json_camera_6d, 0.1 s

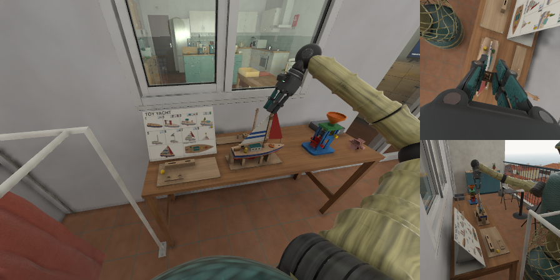R 293 -154 668, -41 77 49, -17 -59 79, 20. Camera 619, 0 -80 -60
{"arm": {"position": [0.293, -0.154, 0.668], "rotation": [-0.894, -0.243, -0.376, -0.170, -0.593, 0.787], "gripper": 0.020}}

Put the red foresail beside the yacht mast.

{"arm": {"position": [0.292, -0.149, 0.671], "rotation": [-0.894, -0.244, -0.376, -0.170, -0.593, 0.787], "gripper": 0.000}}
